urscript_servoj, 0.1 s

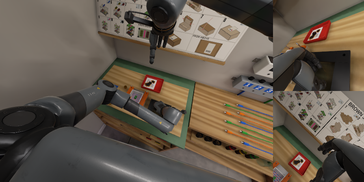R joints 96 44 -62 101 -111 94 -105, 503 49 453, 0 0 -100, 100 0 0, 96, tips 17 -13 122, 29 106 123, 6 107 125, -18 107 121. L joints 53 14 -97 92 25 -98 138, 434 -60 40, 0 -1 -100, -81 -58 0, 31, tips 17 -23 124, 26 -70 125, 6 -71 125, -13 -42 57. Torso joints 769. Base. Head 16 56. Camera 119 20 712, 54 15 -83, 28 -96 0
servoj([1.6695, 0.7624, -1.0764, 1.7563, -1.9373, 1.6344, -1.8408]) # right
rq_move(0) # right
set_thumb([0.017, -0.013, 0.122]) # right
set_index([0.029, 0.106, 0.123]) # right
set_middle([0.006, 0.107, 0.125]) # right
set_ring([-0.018, 0.107, 0.121]) # right
servoj([0.9335, 0.2370, -1.6978, 1.6096, 0.4391, -1.7058, 2.4111]) # left
rq_move(172) # left
set_thumb([0.017, -0.023, 0.124]) # left
set_index([0.026, -0.070, 0.125]) # left
set_middle([0.006, -0.071, 0.125]) # left
set_ring([-0.013, -0.042, 0.057]) # left
set_torso([0.769])
set_base([0.000, 0.000, 0.0000])
set_head([0.2788, 0.9769])

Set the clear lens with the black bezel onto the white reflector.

servoj([0.9359, 0.2420, -1.6918, 1.6216, 0.4408, -1.7143, 2.4095]) # left
rq_move(211) # left
set_thumb([0.020, -0.052, 0.115]) # left
set_index([0.025, -0.055, 0.121]) # left
set_middle([0.006, -0.056, 0.120]) # left
set_base([0.000, 0.000, -0.0001])
